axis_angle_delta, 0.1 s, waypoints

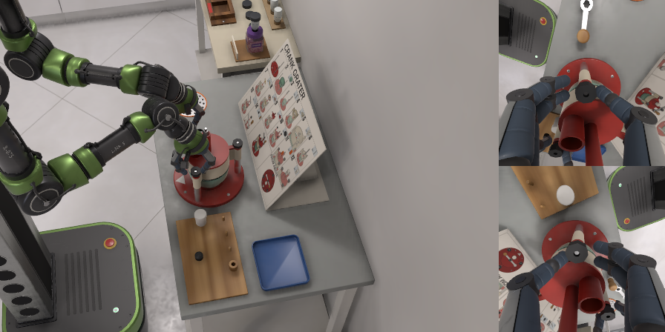R 476 -66 159, 0 0 -100, -96 29 0, 33, tips 0 -26 146, 12 24 147, -12 24 146. L 473 80 159, 0 0 -100, 95 30 0, 33, tips 0 27 146, 12 -24 146, -12 -24 146. Base. Camera 407 -1062 1570, 13 56 -82, 98 -20 2

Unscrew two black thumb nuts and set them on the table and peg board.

right position: 0.3 1.5 0.0; rotation: 0.13 0.26 0.96 0.3; gripper: 3.1; thumb: 0.0 0.1 -0.1; index: 0.0 0.0 -0.1; middle: 0.0 0.0 0.0
left position: -0.7 1.7 0.0; rotation: 0.05 0.04 1.00 0.8; gripper: 3.1; thumb: 0.0 -0.2 -0.1; index: 0.0 0.1 0.0; middle: 0.0 0.0 0.0
base: 0.0 0.0 0.0
